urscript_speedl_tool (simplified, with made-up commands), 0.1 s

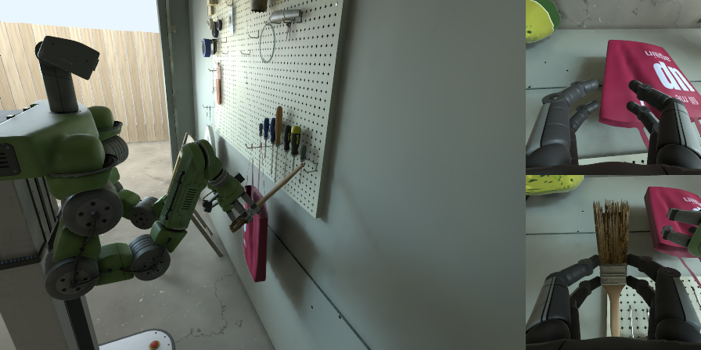R -22 437 768, 57 79 25, -40 0 91, 32, tips 19 -24 146, 18 24 146, -18 25 146, -18 -25 146. L -69 570 936, 39 88 25, -40 -8 91, 43, tips 18 29 147, 18 -29 146, -18 -29 147, -18 29 147. Camera 1468, 1 38 93, 100 -4 0

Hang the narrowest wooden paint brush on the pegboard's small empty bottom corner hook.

right: speedl(in_tool([0.003, 0.003, 0.033, 0.00, 0.00, 0.00]), a=5)
right: rq_move(219)
right: set_thumb([0.000, 0.000, 0.000])
right: set_index([0.000, 0.000, 0.000])
right: set_middle([0.000, 0.000, 0.000])
right: set_ring([0.000, 0.000, 0.000])
left: speedl(in_tool([0.000, 0.000, 0.000, 0.00, 0.00, 0.00]), a=5)
left: rq_move(169)
left: set_thumb([0.000, 0.000, 0.000])
left: set_index([0.000, 0.000, 0.000])
left: set_middle([0.000, 0.000, 0.000])
left: set_ring([0.000, 0.000, 0.000])
